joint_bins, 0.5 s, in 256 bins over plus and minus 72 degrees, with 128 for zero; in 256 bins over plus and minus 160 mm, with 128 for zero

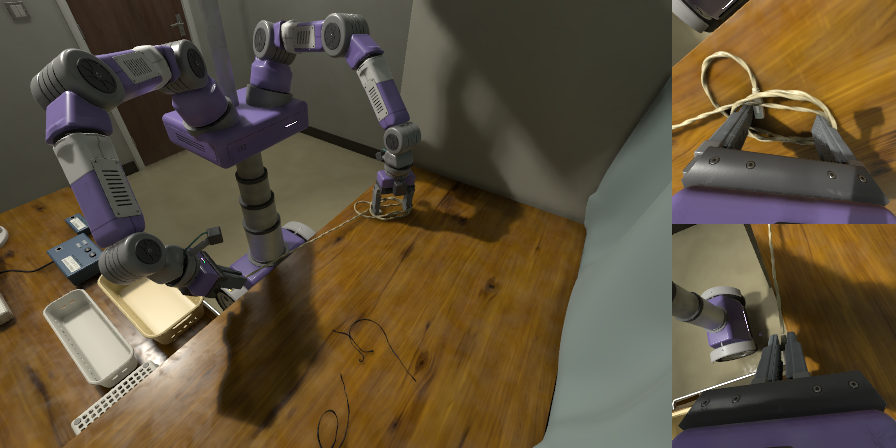R joints 55 59 17 69 2 62 53, 441 -401 46, 10 61 -78, 99 -17 0, 11. L joints -14 77 -14 63 -8 44 -25, 569 60 14, 0 -1 -100, 65 76 -1, 84. Torso joints 344. Camera 867 -599 579, -45 59 -66, 80 61 0

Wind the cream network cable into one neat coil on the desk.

127 127 129 133 129 124 129 0 132 127 136 127 117 129 97 232 128
